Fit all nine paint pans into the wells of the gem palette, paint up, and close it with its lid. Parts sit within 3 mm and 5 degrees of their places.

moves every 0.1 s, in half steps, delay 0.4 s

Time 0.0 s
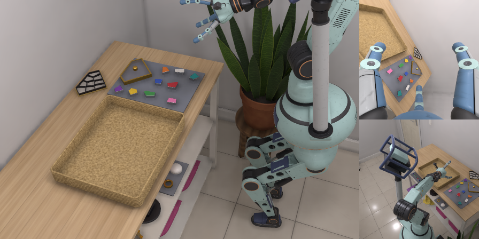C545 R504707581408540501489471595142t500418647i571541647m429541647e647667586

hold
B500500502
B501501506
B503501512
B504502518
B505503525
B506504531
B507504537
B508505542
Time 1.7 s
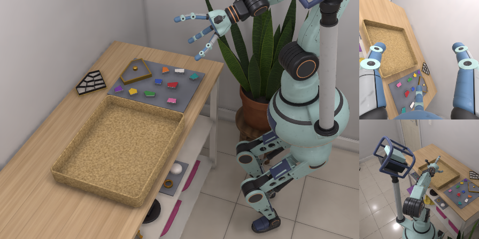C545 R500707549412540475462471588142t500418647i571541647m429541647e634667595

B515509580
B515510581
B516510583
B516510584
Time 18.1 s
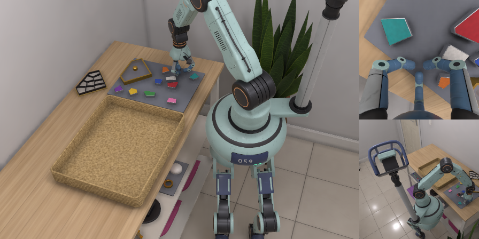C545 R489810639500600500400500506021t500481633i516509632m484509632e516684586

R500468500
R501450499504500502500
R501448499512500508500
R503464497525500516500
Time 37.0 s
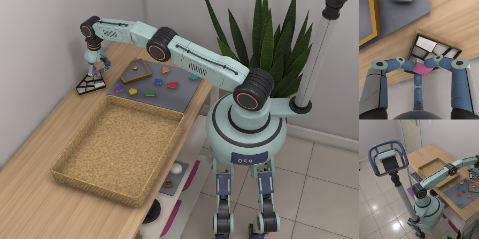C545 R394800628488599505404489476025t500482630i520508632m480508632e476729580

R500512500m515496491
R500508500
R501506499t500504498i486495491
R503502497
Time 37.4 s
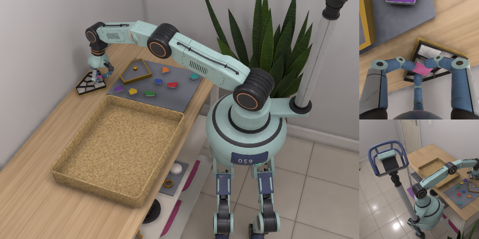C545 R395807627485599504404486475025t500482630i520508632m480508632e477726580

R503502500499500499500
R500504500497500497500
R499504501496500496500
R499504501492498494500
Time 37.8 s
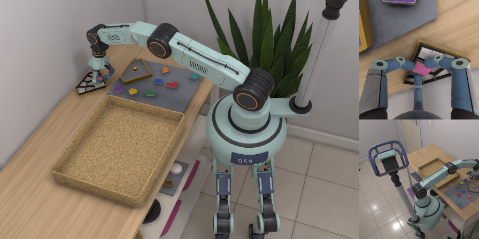C545 R396808627485599504404486475025t500482630i520508632m480508632e477725580

R500504503492498494500
R500504503493500495500
Ri485496491
hold
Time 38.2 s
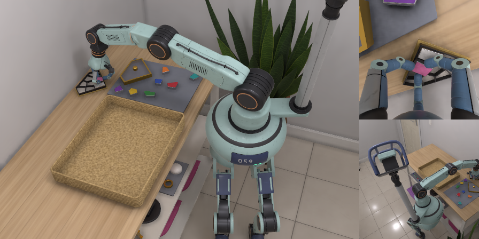C545 R396808627488599500404488475025t500482630i520508632m480508632e476731582

hold
R497500497
R496500490500502500500m514497491
R494500481500504500500m515497491
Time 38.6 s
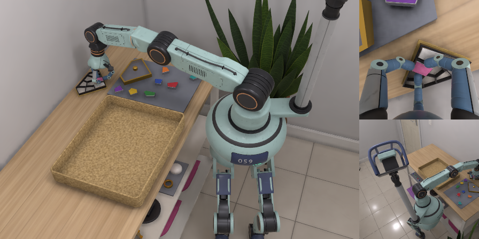C545 R396809627490599497404489475025t500481630i521508632m481508632e475737584

R492500473500504500500
R493502468500504500500
R498500467500504500500
R499500466500506500500
R500500467
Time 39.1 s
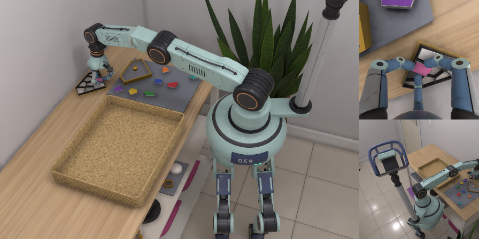C545 R395809625490599497403489477025t500481630i520508632m480508632e475734581

R503500468499504499500
R506500468499504499500
R507500469500504500500
R510500469500504500500
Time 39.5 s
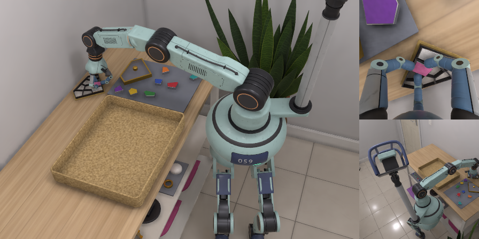C545 R394809618489599498403489481025t500482630i520508632m480508632e474727576

R510500469500504500500m516498491
R512500468
R512500471500502500500
R513500475500504500500
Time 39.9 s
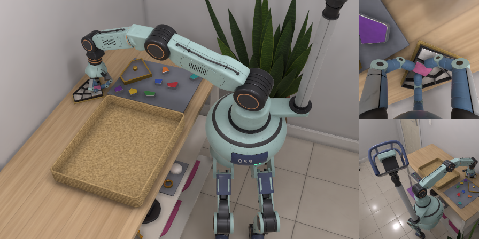C545 R395809611489599498402489484025t500482630i520508632m480508632e475721572

R511500479
R506500486
R502500493
hold
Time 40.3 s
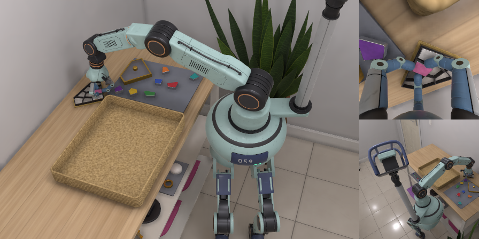C545 R398809605489599498402489486025t500482630i520508632m480508632e476714567

hold
hold
Ri486495492m515497491
Rt500502499i493498496m508499496
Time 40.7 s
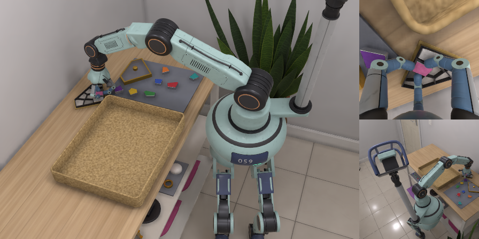C545 R399809602489599498401489487025t500482630i520508632m480508632e476713566

Rt500499500i500500501m500500501
Rt500497500i502501500m498501500
Rt500496500i503502500m497502500
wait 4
R500492500t500495501i503503500m498503500
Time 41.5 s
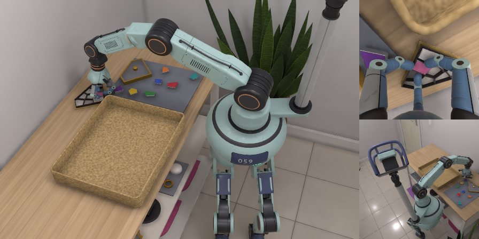C545 R399809602489599498401489487030t500479630i522509632m478509632e476713566

R500478500t500495502i503504501
R511456506504498504500t500495502i502503501m498503501
R529438514511494512500m499502501
R555442526520490522500i500501500
R581462540529484533500m500501500
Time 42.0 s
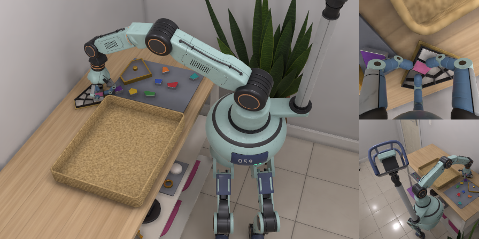C545 R399808602489599498401489487035t500476630i524511632m477511632e477712566

R599480548534480529500
R605492551533480519500
R603500552527480506500
R602502554520480495500
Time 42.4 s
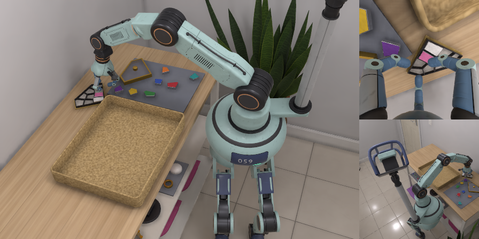C545 R407796607476597508405478479041t500472632i525514633m475513633e489692561

R599502554516480488500
R599502554512480484500
R600502555508480479500
R598502555503480473500
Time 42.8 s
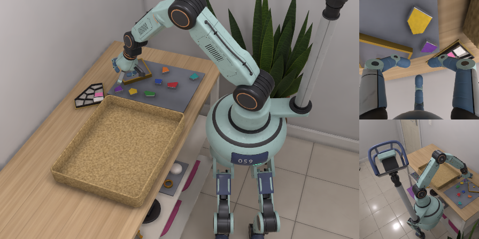C545 R429794619463590523412474460041t500472632i525514633m475514633e503680562

R595502552497480470500
R591502550493480471500
R571508541493484477500
R541518525496490487500
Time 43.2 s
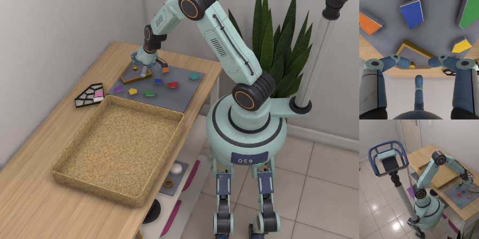C545 R451795631470592525417488445041t500472632i525514633m475514633e511677567

R518518511
hold
hold
hold
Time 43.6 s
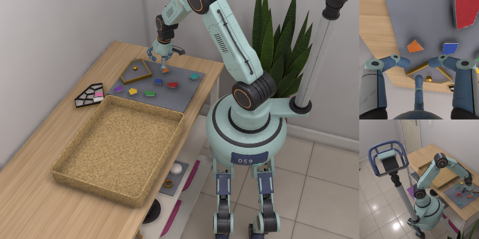C545 R468796640483597519424499435041t500472632i525514633m475514633e515678575

R499510501496500496500
R500522503492500491500
R500530506484498485500
R498530507478498482500
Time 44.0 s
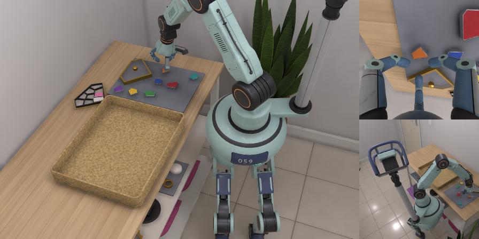C545 R470798641484597519425500434041t500472632i525514633m475514633e514678575

R501530507480500483500
R501530504485500486500
R500526503491500492500t500503499i496498498m504498498
R500520500t500502500i497499500m502499500
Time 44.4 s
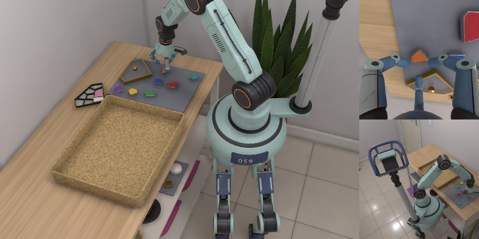C545 R470802641492599510426501433041t500472632i525514633m475514633e510684582

R500510500t500504499i495497498m505497498
Rt500499501i501501501m500500501
R500502500t500503499i496498498m505498498
Rt500503501i497499501m503499501
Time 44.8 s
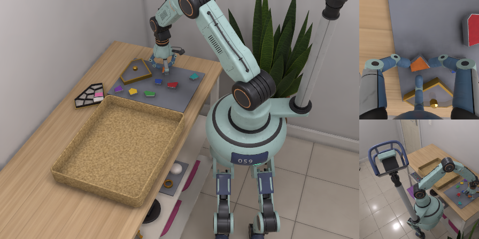C545 R470808642500600500426500433038t500473632i524513632m477513632e507690587

Rt500504501i497498501m503498501
Rt500503501i497498502m503498502
Rt500500499i499499500m501499500
Rt500503497i494497496m506497496
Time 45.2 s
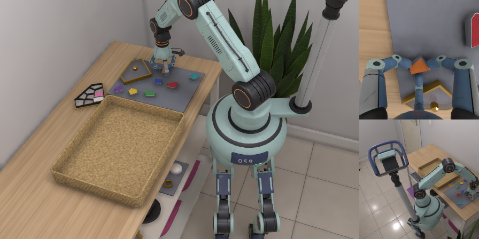C545 R470809642500600500426500433032t500475632i521512631m480512631e506691587

Rt500507495i490494492m510494492
Rt500510495i488493491m512493491
Rt500506497i492495495m509495494
R500500500
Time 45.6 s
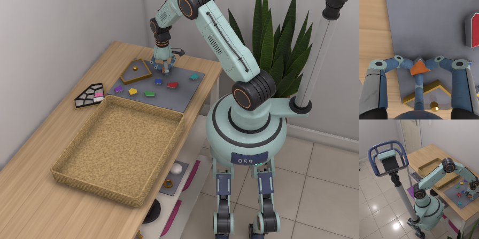C545 R470809642500600500426500433027t500477632i519511632m482510632e507690587

hold
hold
R500484500
R497466500501500501500
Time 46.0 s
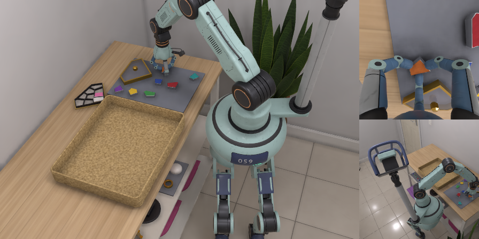C545 R470809642500600500426500433027t500477632i518511631m482510632e507690587

R482444492507502507500
R461432481515506514500
R430446466524512527500
R406474455528516537500
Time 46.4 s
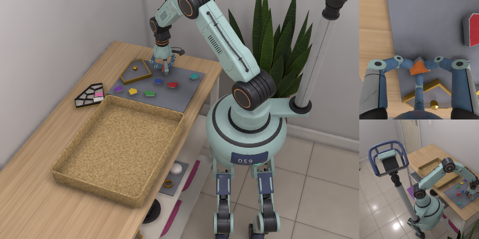C545 R470806642500600500426500433027t500477632i518510631m482511632e508689585

R392490452525516540500t500507496m509494493
R389498451516516536500t500508495i490495494m510493492
R388502453505516530500t500509495i489494493m512492491
R389502454495514521500t500510495i488493493
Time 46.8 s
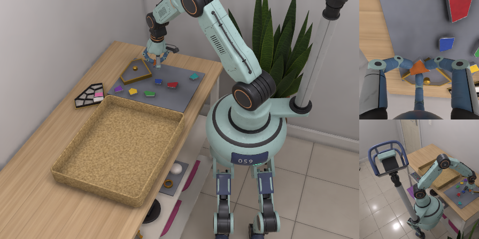C545 R455795636482597517421496439027t500477632i518510631m482511632e509680572

R385502453491514516500
R385502453488514513500t500510494i489493493
R386502454485514508500
R384500454484514503500
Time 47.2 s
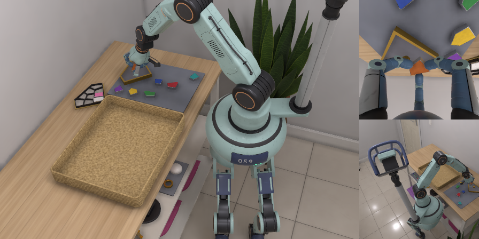C545 R431795626465590525416482448027t500477632i518510631m482510632e501682565

R384500454483516493500
R385500455484516485500
R406500464490514480500
R422500470494512481500
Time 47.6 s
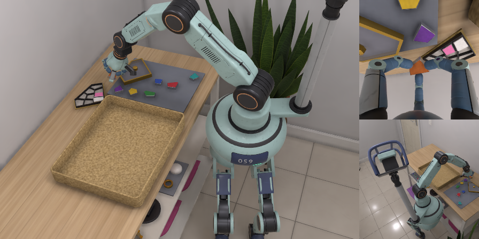C545 R407795616463591520412473460027t500477633i517510631m482510632e490691562

R433500476497512484500i491494494m511492492
R444504480498510486500t500508496i494496496m509493494
R458512484500506492500t500509495i492495495m510492493
R476510492500502497500t500510494i491494494m511491492
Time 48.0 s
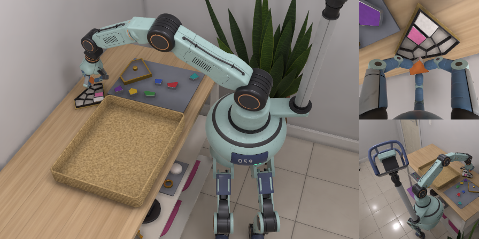C545 R386795607478596516405483472026t500477633i517510631m482511632e476711562

hold
Rt500507495i494496496m508493494
hold
R500500500
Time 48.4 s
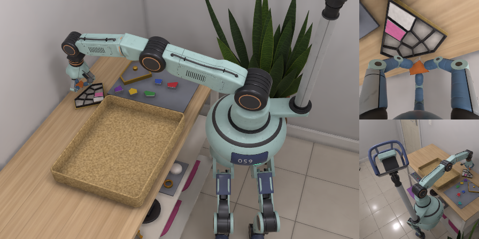C545 R378796603486598516403490478026t500477633i517510631m482510632e468733565

R501510499
R502522496501500499500
R503532492503500495500
R503536489506500492500
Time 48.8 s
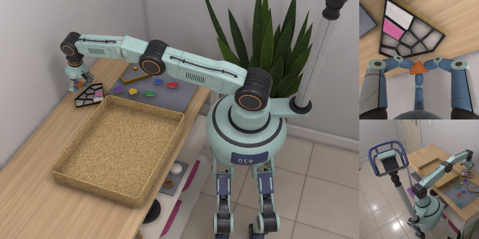C545 R378796604486598516403490477026t500477632i517510631m482510632e468734565

R503530492
R503522497502500496500
R501514499
R500512500500500500500
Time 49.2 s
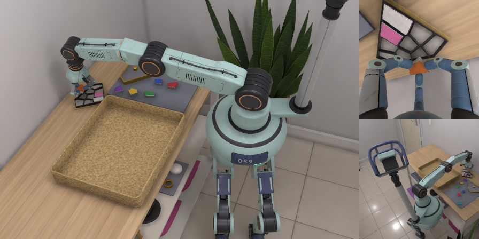C545 R378803602489598518403494477026t500477632i517510631m482510632e467736563

R501506499
R503504497i495496497m507492494
R500504497
R499504499497500500500
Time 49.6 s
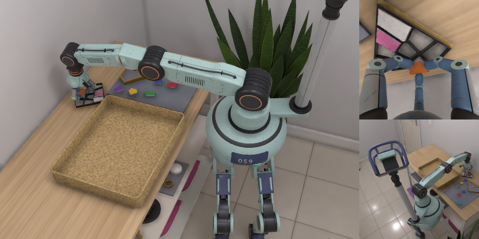C545 R379806602491598519403495477026t500477632i517510631m482510632e467739563

R500504500496500501500
R500504503494500503500
R500504503491500502500
R500506503491500502500
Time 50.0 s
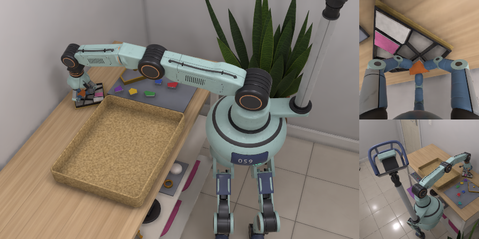C545 R379807601491598518403495477026t500476632i517510631m482510632e467738563

hold
hold
Rt500507496i496497498m506494495
Rt500503498i499499499m503497498
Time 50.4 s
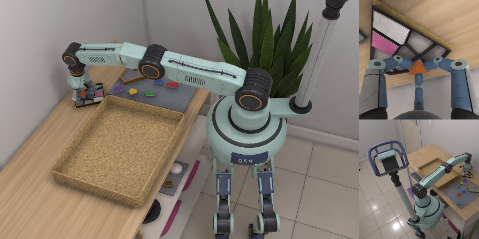C545 R379808602489599513403492478027t500476632i517509631m482510632e467739565

Rt500499500i501500500m499500500
Rt500497500i502501500m497501500
Rt500496500i503502500m497502500
Rt500498500i504502500m497502500
